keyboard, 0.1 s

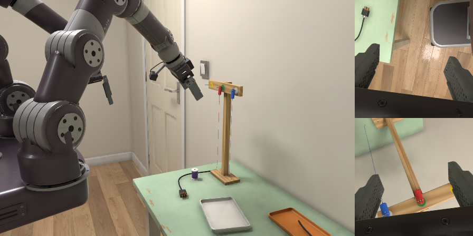R 52 156 1012, 46 79 41, -38 -24 89, 94. L -270 184 893, 27 94 -18, -90 18 -40, 94. Base. Camera 1314, 0 25 97, 100 1 0

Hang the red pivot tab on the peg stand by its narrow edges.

esc
